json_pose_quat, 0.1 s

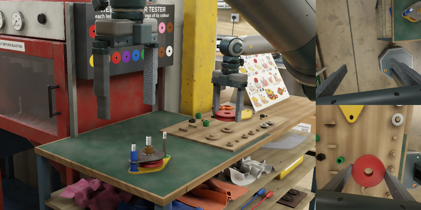R 539 -316 75, 1 0 -100, -98 17 -1, 89. L 408 416 283, 0 0 -100, 0 -100 0, 128. Base. Camera -68 985 474, 56 -79 -25, -81 -58 2
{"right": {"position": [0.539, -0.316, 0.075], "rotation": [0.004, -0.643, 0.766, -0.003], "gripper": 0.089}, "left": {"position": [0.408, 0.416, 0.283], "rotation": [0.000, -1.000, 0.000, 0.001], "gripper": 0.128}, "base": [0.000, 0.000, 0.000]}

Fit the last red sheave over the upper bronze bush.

{"right": {"position": [0.546, -0.255, 0.115], "rotation": [0.003, -0.643, 0.765, -0.004], "gripper": 0.080}, "left": {"position": [0.408, 0.417, 0.283], "rotation": [0.000, -1.000, 0.000, 0.000]}}
